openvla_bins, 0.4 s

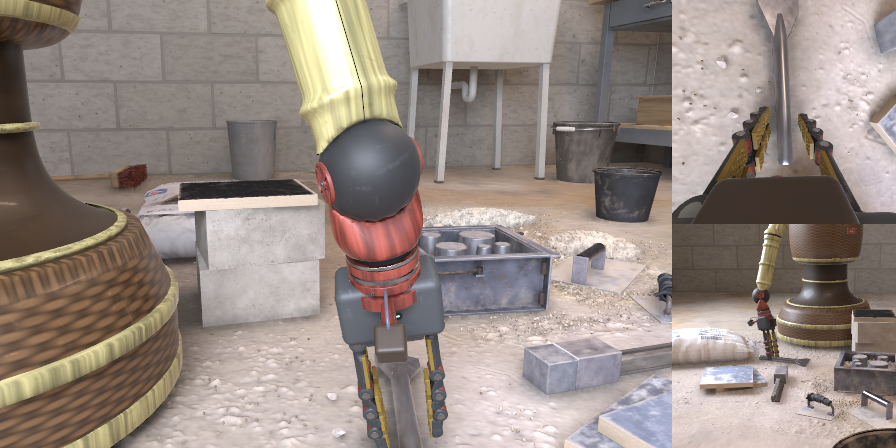R 73 201 563, 17 88 44, 99 -15 -7, 42. Camera 347, 0 -98 -21

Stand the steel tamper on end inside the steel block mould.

128 128 128 128 128 128 56
